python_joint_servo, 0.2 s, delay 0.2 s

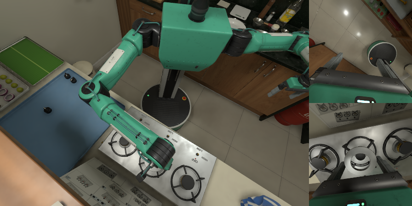R joints 82 28 -74 84 81 -102 82, 661 -140 167, 0 -1 -100, -47 -88 1, 99. L joints 103 105 -82 130 -79 108 -154, 312 505 245, 0 0 -100, 0 -100 0, 110. Torso joints 611. Base. Camera 726 -186 833, -46 4 -89, -6 100 7
right.servo_j([1.428, 0.494, -1.285, 1.472, 1.412, -1.779, 1.435])
right.gripper.move(0.099)
left.servo_j([1.803, 1.834, -1.425, 2.268, -1.375, 1.891, -2.680])
left.gripper.move(0.110)
torso.move(0.611)
base.move(0.000, 0.000, 0.000)

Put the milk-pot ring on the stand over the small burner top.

right.servo_j([1.412, 0.497, -1.289, 1.477, 1.402, -1.765, 1.435])
right.gripper.move(0.089)
